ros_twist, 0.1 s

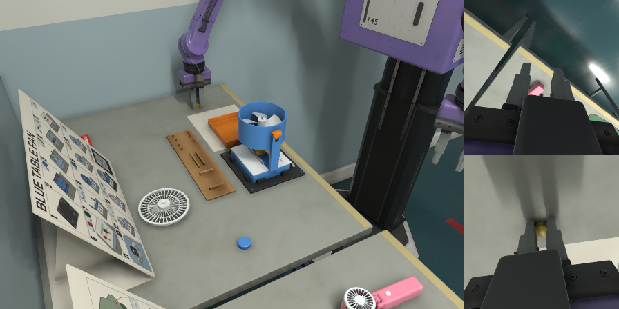R 486 -434 15, 0 0 -100, -98 22 0, 16. L 410 334 206, 0 0 -100, -30 95 0, 32. Base. Camera 1108 516 668, -50 -61 -61, -77 63 0

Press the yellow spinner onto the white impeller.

right_twist: {linear: {x: 0.001, y: 0.001, z: 0.039}, angular: {x: 0.00, y: 0.00, z: 0.00}}
right_gripper: {position: 0.000}
left_twist: {linear: {x: 0.000, y: 0.000, z: 0.000}, angular: {x: 0.00, y: 0.00, z: 0.00}}
left_gripper: {position: 0.032}
cmd_vel: {linear: {x: 0.000, y: 0.000}, angular: {z: 0.00}}
